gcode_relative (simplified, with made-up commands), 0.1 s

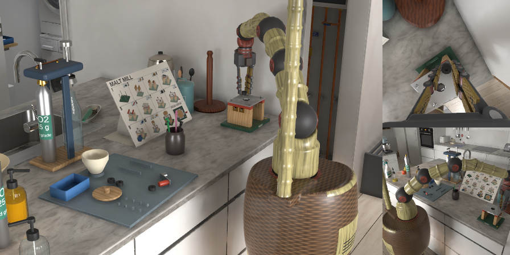R 593 -557 146, 0 0 -100, -50 -87 0, 30. Base. Camera -794 1714 990, 56 -75 -36, -80 -60 0

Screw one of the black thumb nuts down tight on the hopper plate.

G91 G1 X0.0 Y0.0 Z0.0 A0.0 B0.0 C0.0 S41.2
